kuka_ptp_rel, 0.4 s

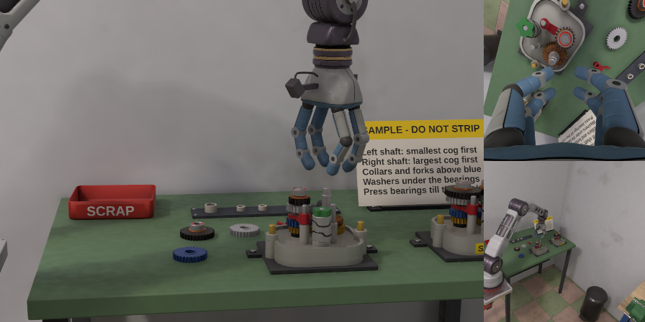R joints -20 37 84 1 59 -105, 888 215 138, 0 1 -100, -55 83 1, 29, tips 18 -22 147, 18 23 146, -18 22 146, -18 -22 147. Torso joints 375. Camera 581 -983 406, 14 97 -21, 99 -14 0

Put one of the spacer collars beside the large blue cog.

PTP_REL {A1 1.27, A2 1.94, A3 2.00, A4 -0.36, A5 -4.13, A6 -1.90}
GRIP(29.3)
